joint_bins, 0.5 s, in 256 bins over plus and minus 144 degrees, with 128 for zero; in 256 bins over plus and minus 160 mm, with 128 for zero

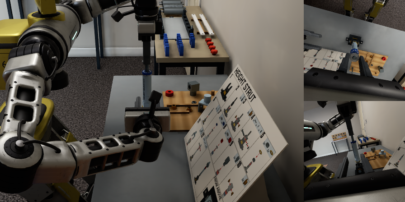R joints 12 77 -34 119 -12 54 -106, 321 -152 205, 1 100 0, 100 -1 0, 37. L joints 108 15 -81 107 -69 97 -86, 322 -6 276, 0 0 -100, 1 100 0, 29. Torso joints 333. Base. Camera 308 -1038 669, 3 89 -46, 100 -3 0

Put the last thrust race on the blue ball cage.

128 128 128 128 128 128 128 86 127 128 127 129 127 127 128 0 128 128 128 128
